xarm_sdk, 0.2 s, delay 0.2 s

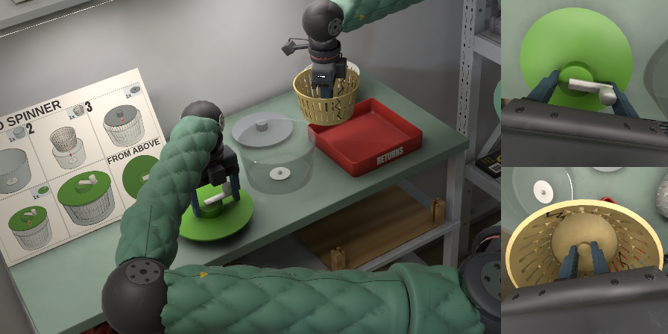R 641 -116 1009, 1 0 -100, 46 -89 0, 23. L 720 196 908, 0 0 -100, -39 -92 0, 84. Camera -256 1076 1963, 56 -57 -60, -77 -63 -11
right.set_servo_cartesian([640.7, -116.5, 1008.8, 179.8, -0.3, 27.1])
right.set_gripper_position(178)
left.set_servo_cartesian([720.5, 195.8, 907.5, -179.9, 0.0, -22.7])
left.set_gripper_position(646)

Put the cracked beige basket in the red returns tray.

right.set_servo_cartesian([602.7, -193.7, 983.6, 179.8, 0.1, 27.1])
right.set_gripper_position(0)
left.set_servo_cartesian([720.1, 195.2, 908.0, -179.9, 0.0, -22.8])
left.set_gripper_position(570)
